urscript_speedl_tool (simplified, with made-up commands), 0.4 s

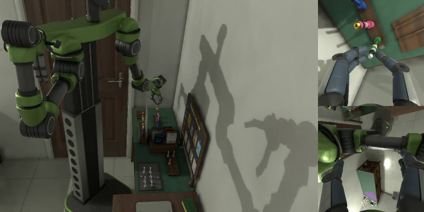R -393 462 909, 1 90 43, 8 42 -90, 126, tips 0 -75 146, 12 74 147, -12 74 147. L 104 1276 1915, 22 97 -11, -86 25 44, 17, tips 0 18 146, 12 -16 146, -12 -17 146. Base. Camera 2165, 5 56 82, 100 -9 0

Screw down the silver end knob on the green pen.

right: speedl(in_tool([0.000, 0.000, 0.000, 0.00, 0.00, 0.00]), a=5)
right: rq_move(0)
right: set_thumb([0.000, 0.000, 0.000])
right: set_index([0.000, 0.000, 0.000])
right: set_middle([0.000, 0.000, 0.000])
left: speedl(in_tool([0.009, -0.007, 0.001, 0.02, -0.51, -2.02]), a=5)
left: rq_move(219)
left: set_thumb([0.000, 0.000, 0.000])
left: set_index([0.000, 0.000, 0.000])
left: set_middle([0.000, 0.000, 0.000])
set_base([0.000, 0.000, 0.000])
